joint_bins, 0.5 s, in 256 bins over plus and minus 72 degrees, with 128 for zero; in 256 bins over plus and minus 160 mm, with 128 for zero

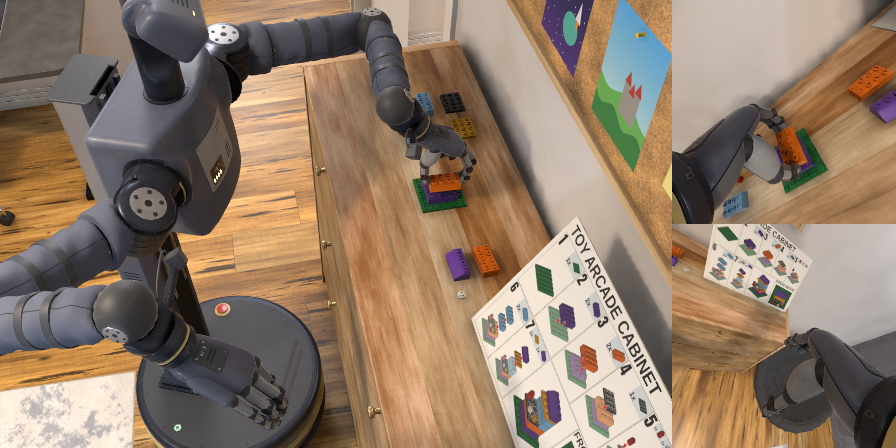R joints 59 119 -33 109 114 -75 2, 337 -509 277, 0 0 -100, 100 0 0, 96, tips 15 -12 123, 21 106 124, 4 106 125, -13 107 122, -28 104 102. L joints 81 37 -78 113 49 -99 87, 548 138 72, 0 -1 -100, -94 -33 0, 58, tips 15 -10 124, 24 -84 125, 6 -84 125, -10 -43 56, -22 -42 51. Torso joints 706. Base. Camera 606 -930 1187, -17 62 -77, 97 22 -4

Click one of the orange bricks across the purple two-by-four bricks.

128 128 128 128 128 128 128 255 128 128 128 128 128 128 128 128 128 128 128 128 128 128 128 126 127 127 128 127 126 132 116 128 128 128 128 128 128 128 128 128 128 128 128 128 128 128 128 128 128 128
